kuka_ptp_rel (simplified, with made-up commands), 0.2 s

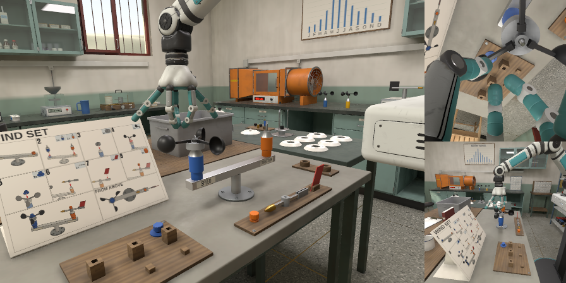R joints -20 39 82 4 60 -141, 632 231 265, -4 5 -100, -94 35 5, 21, tips 0 -19 147, 112 -36 129, 11 15 146, -11 15 146, -112 -37 130. Torso joints 796. Base. Camera -9 616 380, 77 -60 -22, -62 -79 -3

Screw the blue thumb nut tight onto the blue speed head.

PTP_REL {A1 0.02, A2 -0.29, A3 -0.17, A4 -0.02, A5 0.46, A6 0.02}
GRIP(21.9)
